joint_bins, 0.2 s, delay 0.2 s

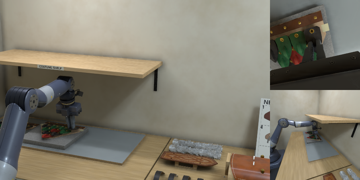R joints -2 41 46 0 80 2, 663 16 70, 22 0 -97, 0 -100 0, 10. Torso joints 232. Base. Camera -804 -773 684, 92 30 -25, 31 -95 3

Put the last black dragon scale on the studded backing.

128 128 130 128 126 128 0 128 128 128 128
